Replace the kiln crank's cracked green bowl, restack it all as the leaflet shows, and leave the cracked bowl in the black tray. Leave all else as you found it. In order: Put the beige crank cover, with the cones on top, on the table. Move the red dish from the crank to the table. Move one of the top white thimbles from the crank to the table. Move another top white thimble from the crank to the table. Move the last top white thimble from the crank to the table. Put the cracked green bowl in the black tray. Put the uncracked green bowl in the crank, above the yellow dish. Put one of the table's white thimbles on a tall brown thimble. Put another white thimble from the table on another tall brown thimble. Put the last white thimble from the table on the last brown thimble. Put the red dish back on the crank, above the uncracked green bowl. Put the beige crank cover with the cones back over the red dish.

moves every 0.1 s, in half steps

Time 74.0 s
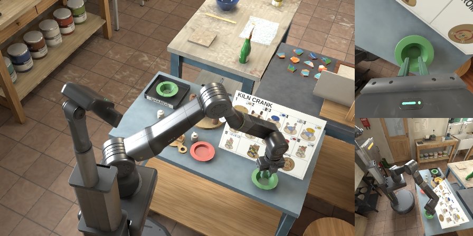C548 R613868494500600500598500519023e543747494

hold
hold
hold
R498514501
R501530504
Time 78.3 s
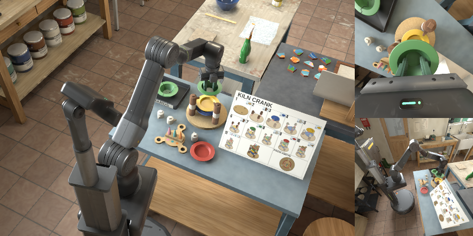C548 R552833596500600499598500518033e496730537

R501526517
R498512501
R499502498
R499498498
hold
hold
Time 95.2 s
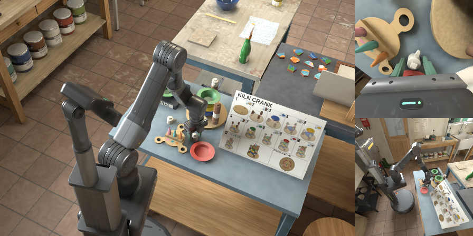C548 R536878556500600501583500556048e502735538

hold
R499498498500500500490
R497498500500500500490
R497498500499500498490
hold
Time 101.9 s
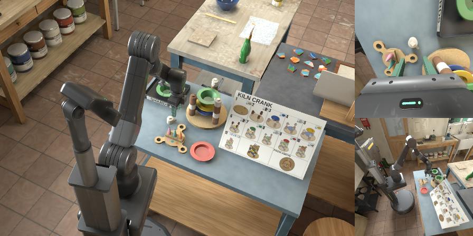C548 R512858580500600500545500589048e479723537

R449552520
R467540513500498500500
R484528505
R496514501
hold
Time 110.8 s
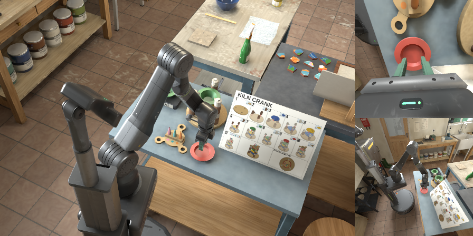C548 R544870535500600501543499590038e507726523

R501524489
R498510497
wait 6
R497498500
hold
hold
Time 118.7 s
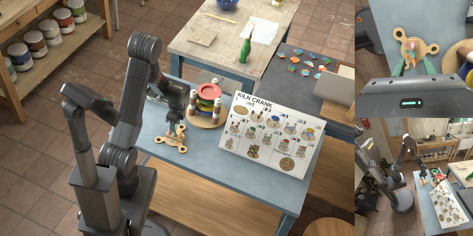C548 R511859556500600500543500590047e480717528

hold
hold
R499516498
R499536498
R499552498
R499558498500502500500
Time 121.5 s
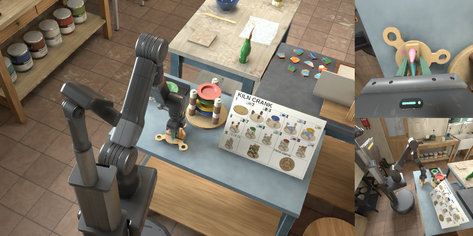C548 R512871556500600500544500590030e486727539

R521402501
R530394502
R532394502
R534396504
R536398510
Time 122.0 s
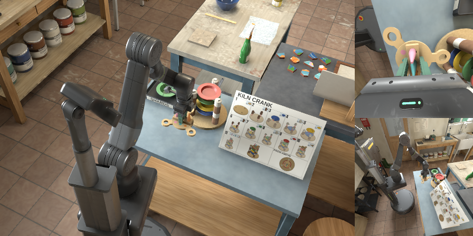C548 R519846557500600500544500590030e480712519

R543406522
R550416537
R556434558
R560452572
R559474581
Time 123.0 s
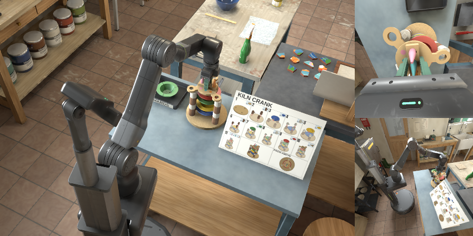C548 R549825593500600499544501590030e492725532

R520512535
R508518514
R500512503
hold
hold
hold
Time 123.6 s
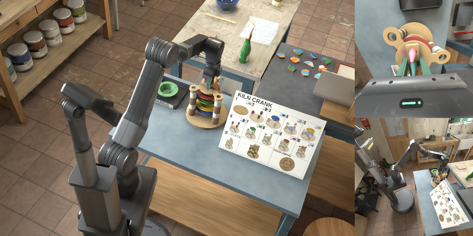C548 R552828598500600500544500590030e495729537

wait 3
R499498498
R499502498
R499506498500498500500
R499508498
R499508498
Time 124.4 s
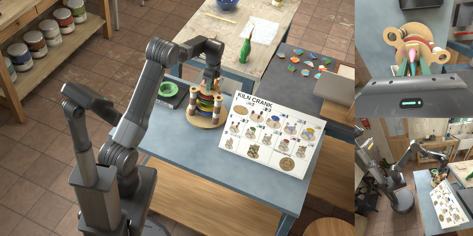C548 R553831598500600500543500590030e495730537

R498506497
R498504497
hold
R497498500
hold
hold
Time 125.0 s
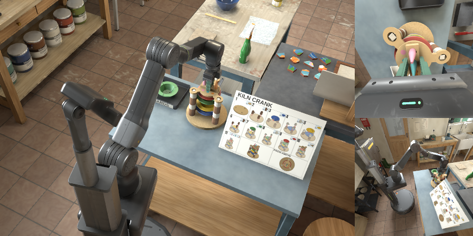C548 R553832598500600500543500590030e496731538

R498498497500500500516
hold
hold
hold
hold
hold
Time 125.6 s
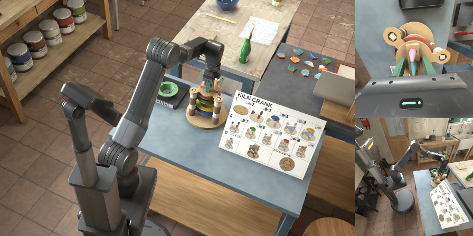C548 R553832598500600500543500590046e496731538

R497496500500500500540
R497480500500500500540
R499460498502500499540
R499436498502500499524
R498418497
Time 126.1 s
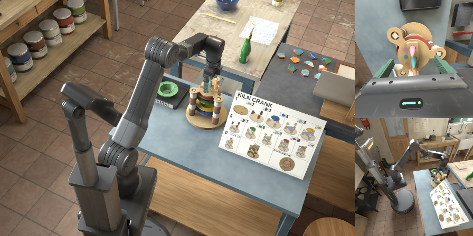C548 R553824598500600500543500590110e494728536

R496408495
R495406494
R485410484
R475418471
R471430464
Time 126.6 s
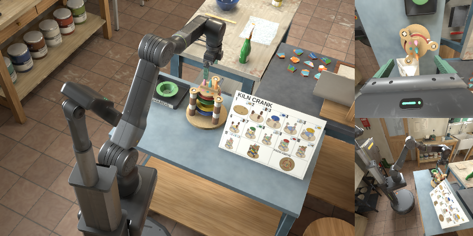C548 R551802595500600500543500590110e489720527

R470446462
R476466470
R484478480
R491488489
hold
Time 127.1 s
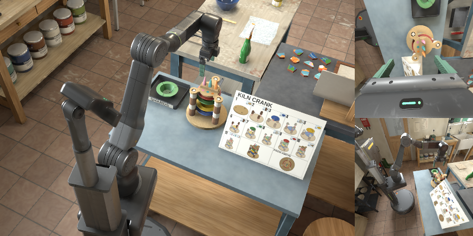C548 R545791588500600500543500590110e484714520

hold
hold
hold
hold
hold
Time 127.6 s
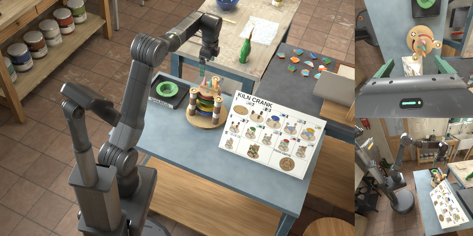C548 R545791588500600500543500590110e484714520

hold
hold
hold
hold
hold
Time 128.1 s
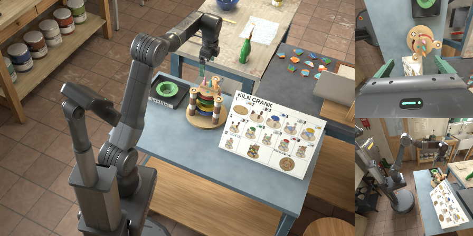C548 R545791588500600500543500590110e484714520

done
